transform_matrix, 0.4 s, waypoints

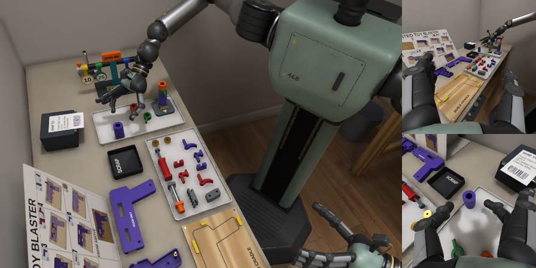R 400 -516 97, 78 19 -60, 23 -97 -1, 58, tips 0 -39 145, 23 96 135, 0 37 146, -23 101 131. L 464 192 242, 14 -99 -7, -99 -13 -10, 126, tips 0 76 145, 23 -74 147, 0 -74 147, -23 -74 147. Base. Camera 873 138 893, -55 -36 -75, -62 78 7
right matrix: 0.582 0.232 0.779 0.400 0.132 -0.973 0.192 -0.516 0.802 -0.009 -0.597 0.097; gripper: 0.058; thumb: 0.000 -0.039 0.145; index: 0.023 0.096 0.135; middle: 0.000 0.037 0.146; ring: -0.023 0.101 0.131
left matrix: -0.091 -0.987 0.135 0.464 -0.083 -0.128 -0.988 0.192 0.992 -0.102 -0.070 0.242; gripper: 0.126; thumb: 0.000 0.076 0.145; index: 0.023 -0.074 0.147; middle: 0.000 -0.074 0.147; ring: -0.023 -0.074 0.147
base: 0.000 0.000 0.000

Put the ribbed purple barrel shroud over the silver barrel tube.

right matrix: 0.583 0.232 0.778 0.411 0.131 -0.973 0.192 -0.514 0.802 -0.010 -0.598 0.083; gripper: 0.051; thumb: 0.000 -0.034 0.145; index: 0.023 0.103 0.129; middle: 0.000 0.032 0.146; ring: -0.023 0.103 0.129
left matrix: -0.093 -0.987 0.135 0.464 -0.083 -0.127 -0.988 0.192 0.992 -0.103 -0.070 0.242
